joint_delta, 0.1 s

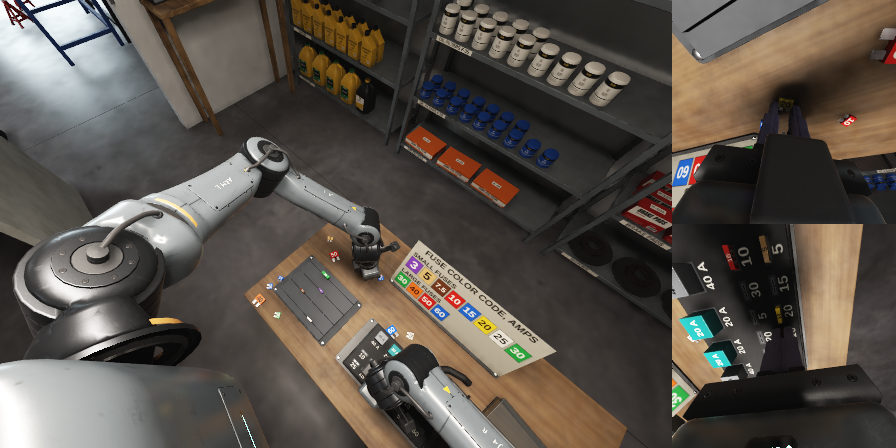R joints 61 10 -111 98 -68 -32 76, 273 -11 62, 1 0 -100, -98 -19 -1, 4. L joints 57 41 -101 82 -45 -22 -77, 452 247 15, 13 -5 -99, 36 93 0, 18. Torso joints 738. Base. Camera 196 55 893, 26 40 -88, 84 -55 0

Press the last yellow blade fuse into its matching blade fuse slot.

R499500499498502499498510 L516528516554470489536491 B500500500
